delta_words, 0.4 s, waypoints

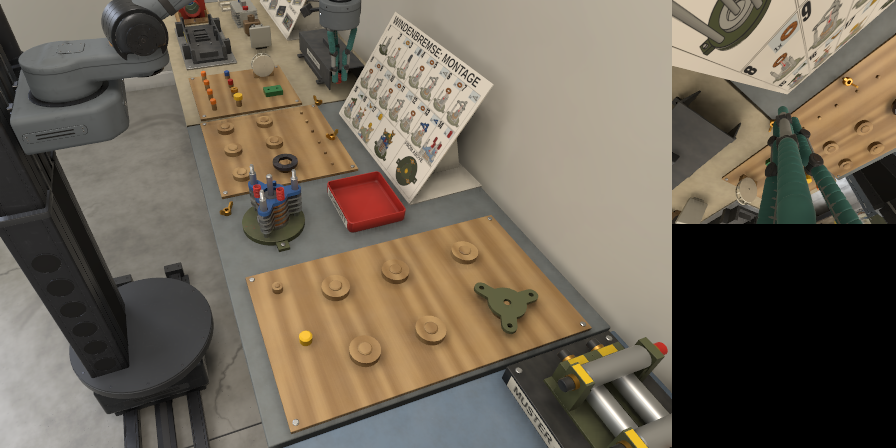R 15 588 1220, 0 100 0, 38 0 -92, 14. Base. Camera 1549, 1 68 73, 100 -1 0

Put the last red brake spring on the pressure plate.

R left 44 up 63 near 143 cw 7 tipleft 1 close 14 B500500500
